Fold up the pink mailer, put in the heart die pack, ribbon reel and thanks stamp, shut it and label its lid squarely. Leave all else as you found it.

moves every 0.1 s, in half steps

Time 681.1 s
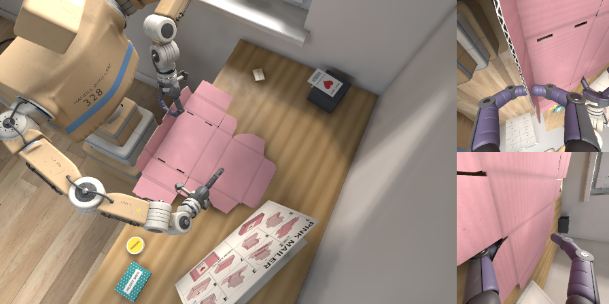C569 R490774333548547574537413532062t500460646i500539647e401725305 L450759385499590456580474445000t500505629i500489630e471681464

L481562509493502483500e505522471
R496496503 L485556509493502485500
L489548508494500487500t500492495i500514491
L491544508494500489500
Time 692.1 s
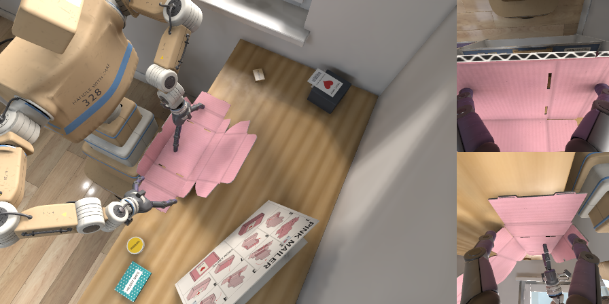C569 R437777323533580551417499556125t500428646i500569647e360702282 L464788385517598490547501588126t500602626i500398628e465693438

R444528542475494508500t500485491i500520489
R466516526485496505500t500473482i500531483
Rt500480485
Rt500488490
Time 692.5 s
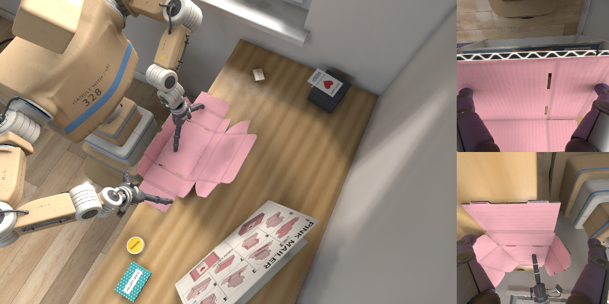C569 R431781327530585544416502554126t500402630i500599631e359702282 L464788385517598490547501589126t500602626i500398628e465693437

R500498502
Ri500501499
hold
R503498504
hold
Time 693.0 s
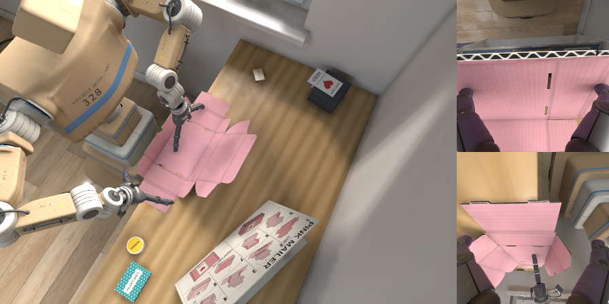C569 R431781327530585544416501554126t500400627i500601630e359702282 L464788385517598490547501589126t500602626i500398628e465693438

hold
R500498502
hold
Lt500497503
R502504512500502502500
R505516528501506504500 Lt500496503
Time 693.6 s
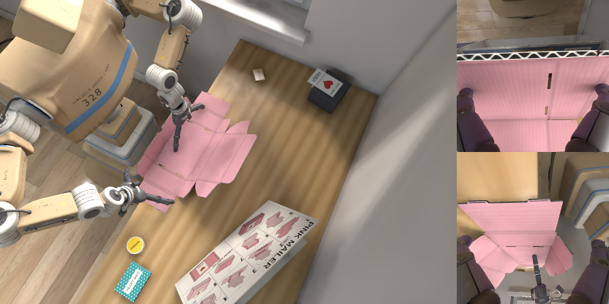C569 R432782328530585544417501555126t500400627i500601630e360702282 L463788385517598490547501588126t500602626i500398628e465693438

R514518532501512504500
R526510520501516504500
R542498499503514504500
R555494480503506504500
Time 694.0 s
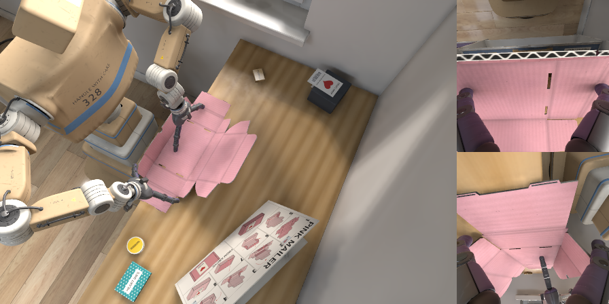C569 R438784331531585543422497562126t500400627i500602629e367703284 L464788385517598490547501589126t500602626i500398628e465693438

R564490472505506505500
R569488476506510509500
R554486484506512509500
R530490495i500498501
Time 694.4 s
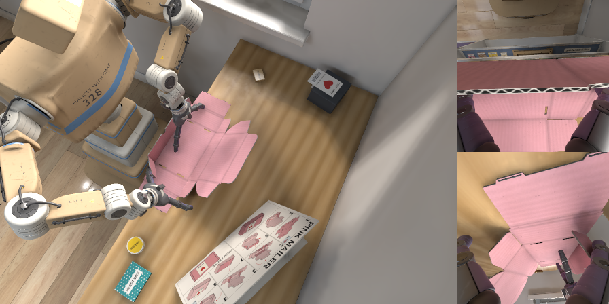C569 R450782326528585544426490566126t500400627i500602629e377703288 L464788385517598490546501589126t500602626i500398628e465693437

hold
hold
hold
R502502498497496496500
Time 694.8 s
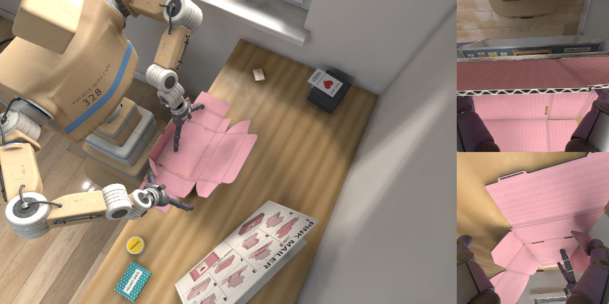C569 R450782326528585544426490567126t500400627i500599631e377703288 L464788385518598490546501589126t500602626i500398628e465693437

R504504497497490492500i500502499
R508504509503480491500
R512500522508472490500i500499500 Lt500495503
R508496525509476492500t500503502i500493505
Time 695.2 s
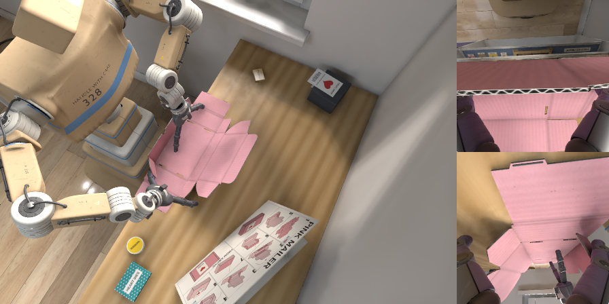C569 R452783328526582551416494554126t500400627i500599631e379704289 L464788385518598490546501589126t500601626i500398628e465693437

R502494522507482495500t500507505i500487509
R495494515506492497500t500513508i500479512
R490492510504496497500t500512508i500479512 Lt500496503
R489492506t500514508i500475510e489492494
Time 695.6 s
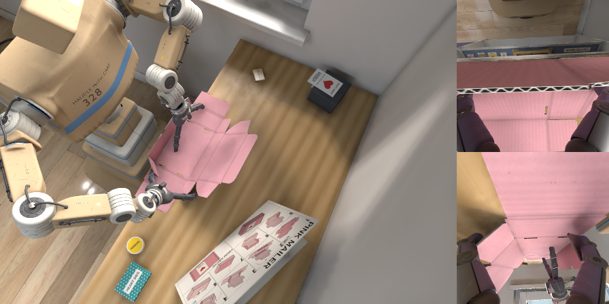C569 R451782331525580555413494549126t500413636i500581642e379705289 L464788385518598490546501589126t500601626i500398628e465693437

R489492506
R487492508502500500500t500504502i500495501
R485494509t500514509i500488505
R485494509t500509507i500497503
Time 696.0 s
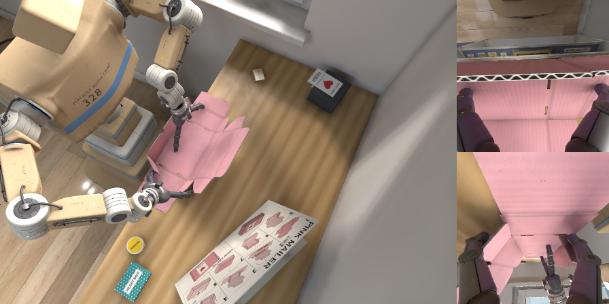C569 R449780331526579556413494548126t500422643i500567647e377704288 L464788385518598490546501589126t500601626i500398628e465693437

R486494511502500502500t500506505i500500501
R486492511504500497500t500506504i500498502
R486490511501498494500t500507503i500496501
R490488512500498490500t500508503i500493502
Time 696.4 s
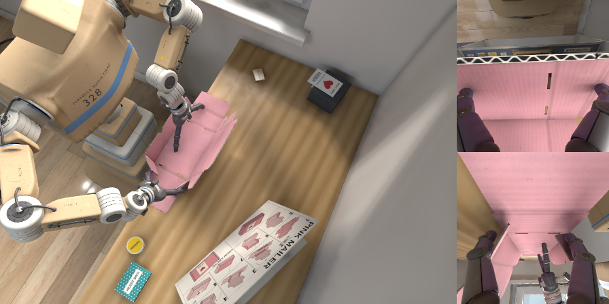C569 R446779333527578557412496548118t500430647i500565649e373704286 L464788385518598490546501589126t500601626i500398628e465693437

R494488513500498488500t500506501i500492501
R498488513500498490500t500505501i500492501 Li500506505
R502490512501500492500t500506501i500493501 Lt500496503
R504490513502500489500t500507501i500492500
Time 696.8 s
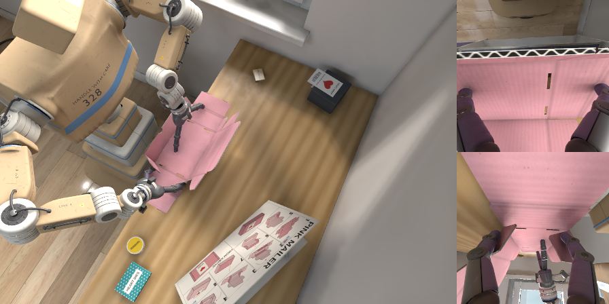C569 R446777335532575557412502547104t500436649i500557650e370704285 L464788385518598490546500589126t500601626i500397628e465693437

R504492513504500489500t500508501i500491500
R506492513506498489500t500508500i500489500 Li500508506
R509492515506498489500t500510499i500488499
R510492521508500486500t500511499i500487499
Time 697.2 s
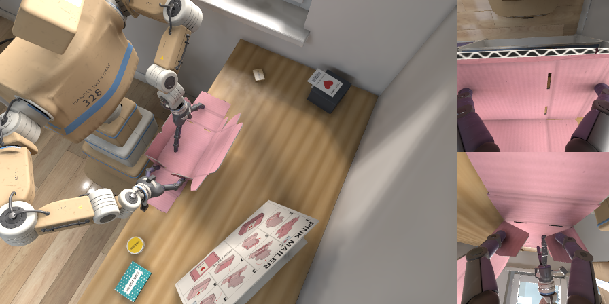C569 R448776337538570561412507546083t500446648i500546649e368706284 L464788385518598490546501589126t500601626i500397628e465693437

R513494528508500486500t500512499i500486498
R517496540508498488500t500515498i500484496 Li500508506
R519498541t500514498i500485496
R504496511499500506500t500505499i500496499
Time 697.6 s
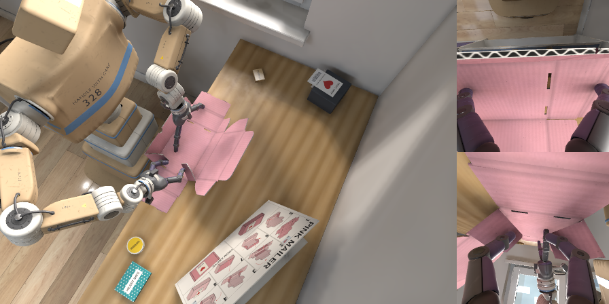C569 R451776343541565564412510546051t500462646i500529646e370710284 L464788385518598490546501589126t500601626i500397628e465693437

R483496475491502518500t500498500i500507501
R471494452486502523500t500485500i500524501
R467492451482500524500t500498500i500510501
R455484461478500522500t500490499i500517499e493450507
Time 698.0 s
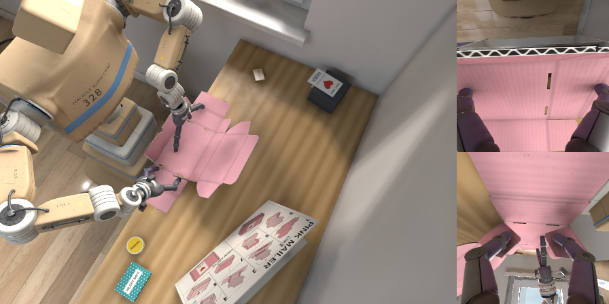C569 R445775334531577556411502546071t500456646i500543647e370704284 L464788385518598490546501589126t500601626i500397628e465693437

R443478476475500521500t500495499i500510499e485448507
R457482487482502513500t500494500i500507500e489460508
R481492497491500506500t500499500i500501500e499484504
Lt500497503i500509506
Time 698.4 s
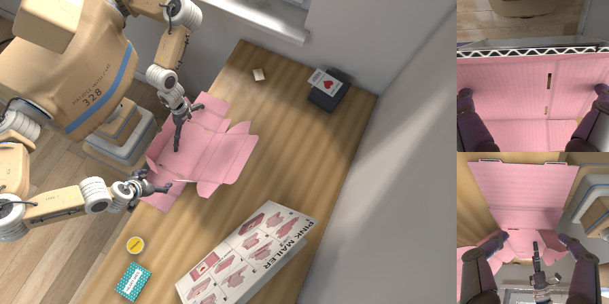C569 R438773332526584548412500547085t500449646i500551647e367697285 L464788385518598490546501589126t500601626i500397628e465693437

R498498502
Rt500504500i500495500
R493500505495500497500
R489504508493500495500t500504500i500495500
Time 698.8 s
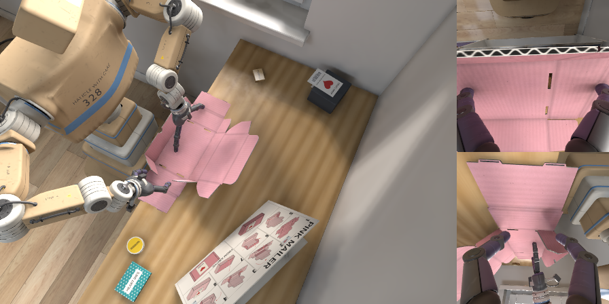C569 R438773332526584547412501547079t500453646i500548647e367697285 L464788385517598490546501589126t500602626i500399629e465693438

R485504509493500493500i500495500 Lt500495504i500507505
R485504507492500491500t500507500i500489500
R485506507490500492500t500509500i500495500
R487506508491500494500t500495500i500491500 Li500507505
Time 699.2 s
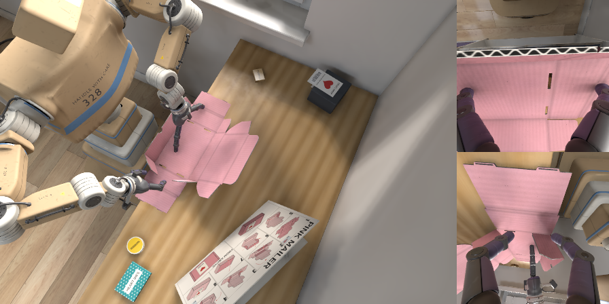C569 R434775333531585542412510546062t500460646i500539647e363697284 L464788385517598490546501589126t500602626i500398629e465693438

R485506509491502494500t500502500i500495500 Lt500495504i500506505
R485506507492500491500t500510499i500486498
R485506507492500491500t500512500i500495500
R483508509493500493500t500512500i500496500 Lt500495504
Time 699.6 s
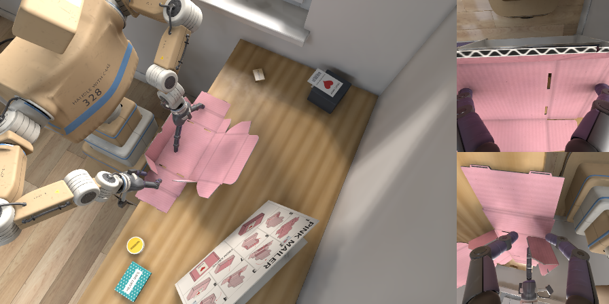C569 R432776334537586537413518546045t500468646i500530646e361698283 L464788385518598490546501589126t500602626i500397628e465693437

R467510520493500495500t500504501i500497501
R451510531495500497500t500504500i500496500 Li500508506
R451508545t500504500i500496500 Lt500495504
R465506555t500506499i500493499
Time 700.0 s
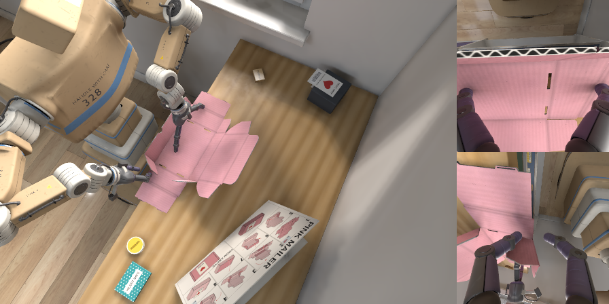C569 R423779340539586534413521546035t500474646i500526646e357700282 L464788385518598490546501589126t500602626i500397628e465693437

R496498558t500502500i500498500e547480516 Li500508506
R523490553t500506499i500491498e565472525
R543486547t500499501i500501501e572478530
R550488544e568484531
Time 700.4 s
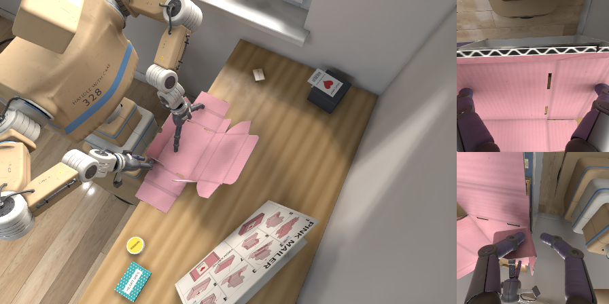C569 R428778350538586534413520545027t500478646i500521646e369695286 L464788385518598490546501589126t500602626i500397628e465693437

R556494539503500506500t500496501i500504501e569490533
R552502531506500511500t500501500i500499500 Lt500494504
R530504519504500510500t500506499i500492498
R506500511t500507498i500489497
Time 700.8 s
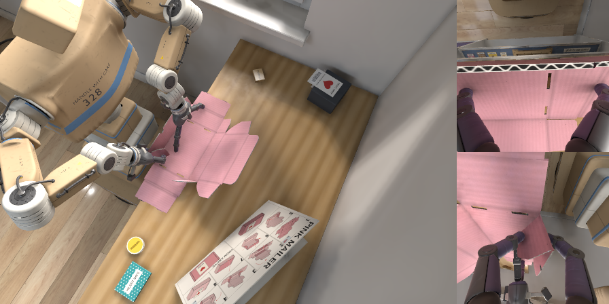C569 R436778356533587536412514546027t500479646i500522646e380694292 L464788385518598490546501589126t500601626i500397628e465693437

R493498507500500500500t500506498i500487496
R491498506t500506498i500488496 Lt500495504
R491498506t500506498i500489496
R491498506t500507498i500489497
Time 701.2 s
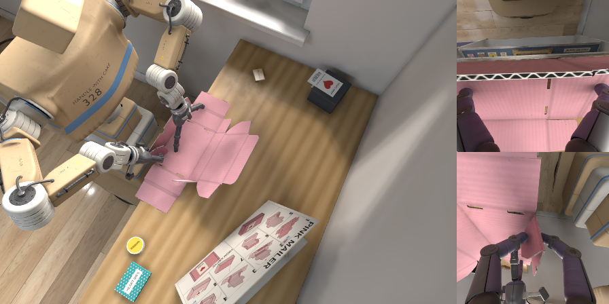C569 R434778357533587536412514546013t500484644i500514644e380694292 L464788385518598490546501589126t500601626i500397628e465693437

Rt500507498i500490497
Ri500491498
Rt500505499i500491497
Rt500505499i500491497
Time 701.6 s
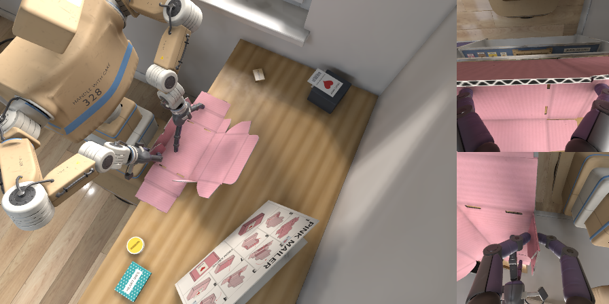C569 R434779357533587536412514546004t500489643i500510644e380694292 L464788385518598490546501589126t500601626i500397628e465693437

Ri500491496
R502496500t500501500i500496499 Li500509507
R508496499t500499500i500501500
R511496496t500498500i500502500
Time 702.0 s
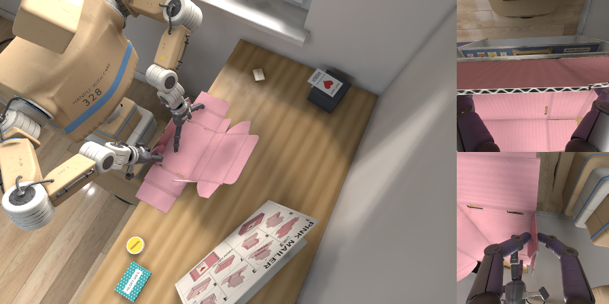C569 R435778356533587536412514546007t500489644i500512645e380694292 L464788385518598490546501589126t500601626i500397628e465693437

R513496496t500496500i500503500
R496496489499500496500t500494500i500504500 Lt500495504
R465496476497500492500t500489501i500507500
R446494457494500491500t500488502i500508501
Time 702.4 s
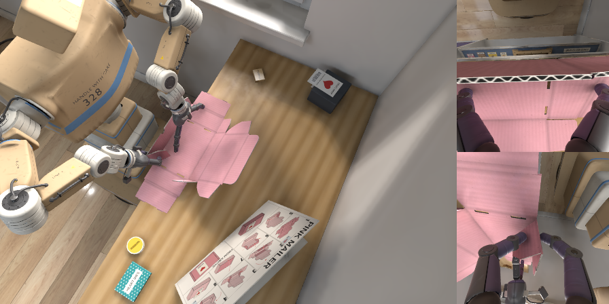C569 R432778352536587535413518546024t500479644i500520646e376695290 L464788385518598490546501589126t500601626i500397628e465693437

R445492441497500492500t500491502
R464492447t500498501i500503501
R483496473498500498500
R497498494t500502500e494494501
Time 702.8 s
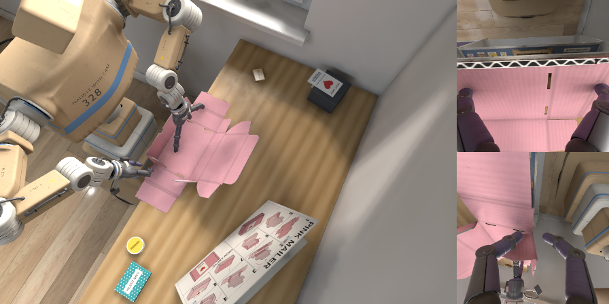C569 R426777343539586534414521545033t500475646i500524647e362698284 L464788385518598490546501589126t500602626i500397628e465693437

hold
hold
Li500510507
hold
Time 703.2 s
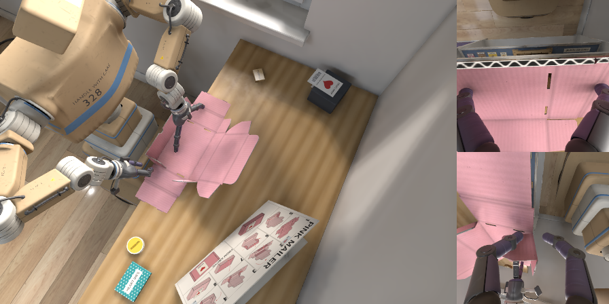C569 R426777343539586534414521545032t500475646i500524647e362697284 L464788385518598490546501589126t500602626i500398628e465693437

R507498495512500508500
R522500478530502523500
R537502465544502533500
R542504460549502536500
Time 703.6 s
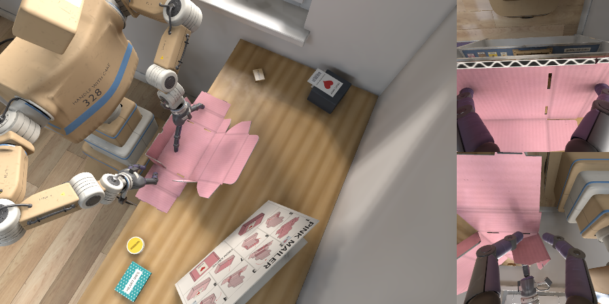C569 R431778338525582552412496548032t500475646i500524647e363700283 L464788385518598490546501589126t500602626i500398629e465693438

R542504462546504532500
R546504461544504531500
R552504460535502526500
R563504456528502519500
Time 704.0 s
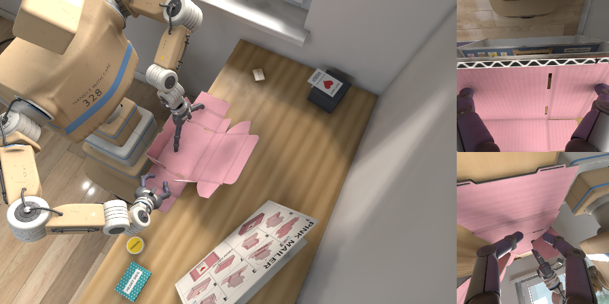C569 R440779330509567573418464544032t500475646i500524647e376706286 L464788385518598490546501589126t500602626i500398629e465693438

R574504457519502513500 Li500508506
R581506455
R588504460504504501500
R583502473506506497500
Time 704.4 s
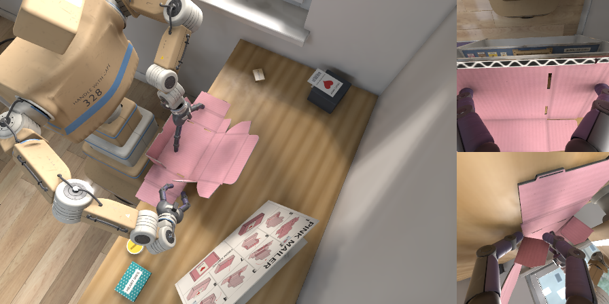C569 R458780322508562578420457542032t500475646i500524647e396714299 L464788385518598490546501589126t500602626i500398628e465693437

R566502496509508492500
R541498525516510489500
R524492546522514486500
R514488558518512489500e470498469
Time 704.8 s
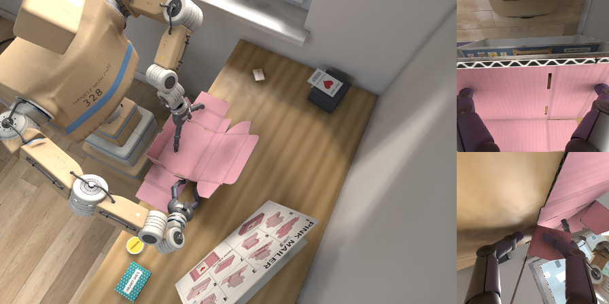C569 R466780327517551584420457542032t500475646i500524647e402724306 L464788385518598490546501589126t500602626i500398628e465693437

R504486558511508492500e465492463
R490490559503504491500
R482496550494500489500
R486498533484498480500i500501500
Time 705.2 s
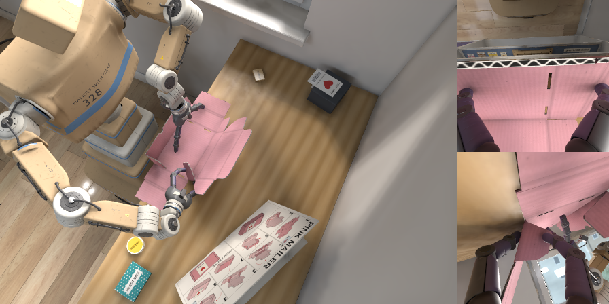C569 R465779338522549584418464543034t500473646i500524647e393722297 L464788385518598490546501589126t500602626i500398628e465693437

R490498524481498473500
R493496519478498469500
R495496517483498475500t500508498i500489497
R502496510t500517495i500477492
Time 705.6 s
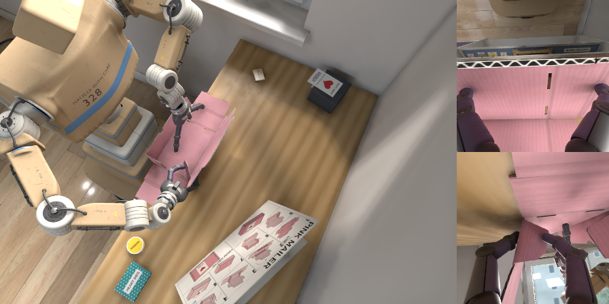C569 R464779340532555577412486546029t500474646i500520645e385720291 L464788385518598490546501589126t500602626i500398628e465693437

R505498503497500496500t500525490i500468485
R506498501i500477490
R506498499t500520491i500486495
R506498497t500518493i500490498
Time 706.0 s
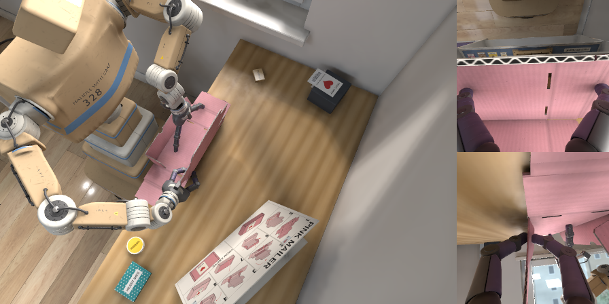C569 R466779340532555577412486546001t500486643i500503639e386720291 L464788385518598490546501589126t500602626i500398628e465693437

R506498497t500517494i500491498
Rt500510497i500497501
R499496504t500502499i500505503
R491496508t500500499i500507504
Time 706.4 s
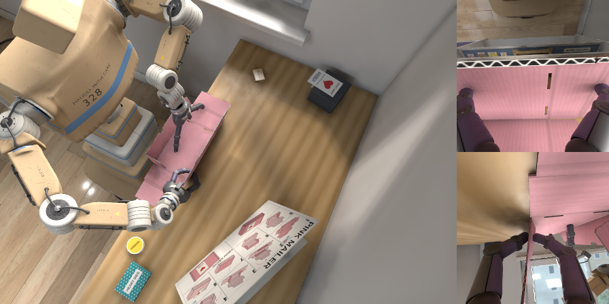C569 R466779339532555577412486546003t500487644i500506643e387720292 L464788385518598490546501589126t500602626i500398628e465693437

R488494510t500501499i500503501 Lt500494505
R484494511t500502500i500497498
R490496502503500506500t500502499i500497497
R497500480511500516500t500500499i500500498
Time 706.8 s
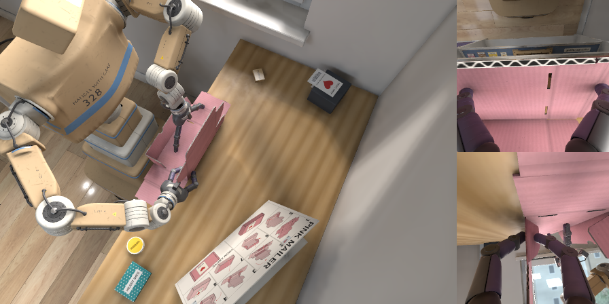C569 R464779339531555578413483546010t500482646i500509643e385720291 L464788385518598490546501589126t500602626i500398628e465693437

R505502460519500527500t500495499i500508500
R508502452522502531500t500493500i500514503
R500496451517502525500t500493501i500516504
R479492449509500517500t500497501i500514503
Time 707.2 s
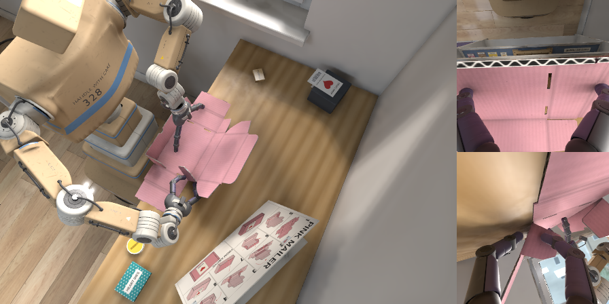C569 R465779329522549585419461543032t500475646i500523646e395722298 L464788385518598490546501589126t500602626i500398628e465693437

R460490458495498505500t500495501i500510502
R441488486473496497500i500504500
R427482511456492490500t500492500i500505500
R421478524447490487500e408442449
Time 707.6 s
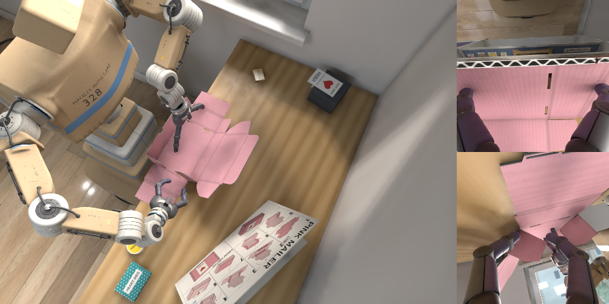C569 R452777326521564573416474547046t500468646i500531647e384713290 L464788385518598490546501589126t500602626i500398628e465693437

R419480526445490485500t500492500i500508500
R419480526443490486500
R431482524451490488500
R462490515473494495500
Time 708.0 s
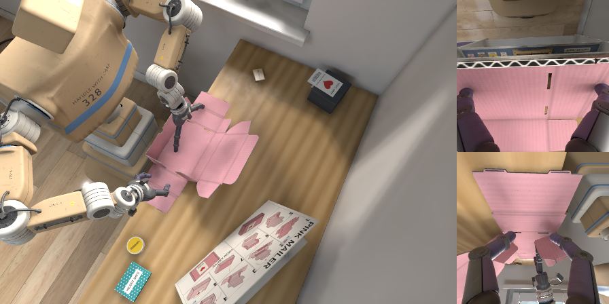C569 R438774330526584548412500547059t500462646i500538647e367704284 L464788385518598490546501589126t500602626i500398628e465693438

hold
R499498504
hold
hold
Lt500493505i500508506
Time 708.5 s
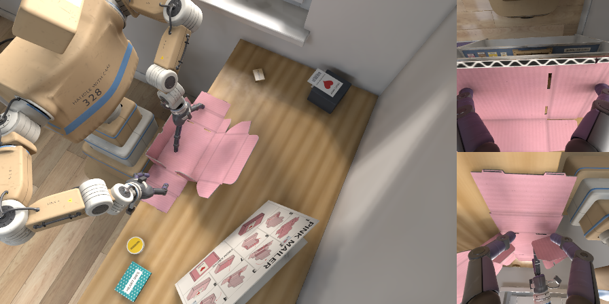C569 R437774330525585547412500547059t500462646i500538646e367703284 L464788385518598490546501589126t500602626i500398628e465693437

R496498503502500500500
R472502503517510495500
R438506507536522488500
R416510507550530483500
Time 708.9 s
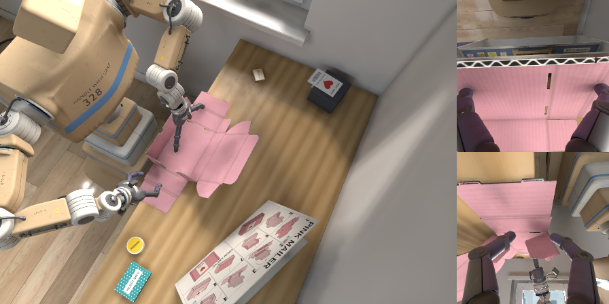C569 R432775330532578555415497553059t500462646i500538646e355709280 L464788385518598490546501589126t500601626i500397628e465693437

R412510507553532480500
R414510509555532480500
R417510511556532482500 Lt500494505
R425516511554530482500
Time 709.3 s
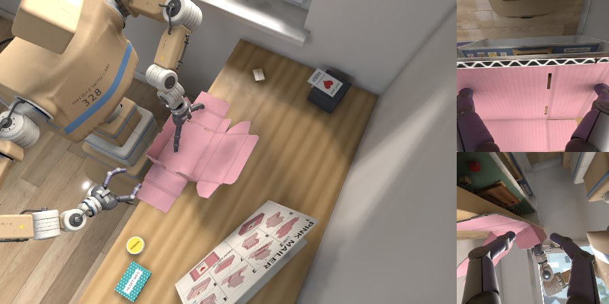C569 R415777332555547569428484568059t500462646i500538646e323720283 L464788385518598490546501589126t500601626i500398628e465693438

R437524509550530485500
R458542505545528488500
R485558505537524493500 Li500508507
R510546498524516498500
